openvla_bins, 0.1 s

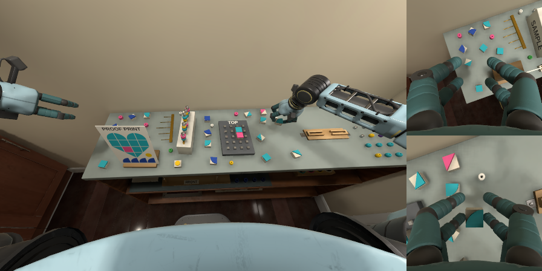R 351 -85 641, 9 24 97, 97 21 -14, 25, tips 19 -21 131, 19 21 131, -19 22 131, -19 -22 131. L -422 -81 425, 16 5 99, 95 25 -16, 36, tips 19 26 131, 19 -26 131, -19 -26 131, -19 26 131. Base. Head -3 56. Camera 573, 0 -56 -83

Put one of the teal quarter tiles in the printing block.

108 126 127 128 124 122 58 128 128 128 128 128 128 128 128 128 128 128 128 128 128 128 128 128 128 83 128 128 128 128 128 128 128 128 128 128 128 128 128 128 128 128 128
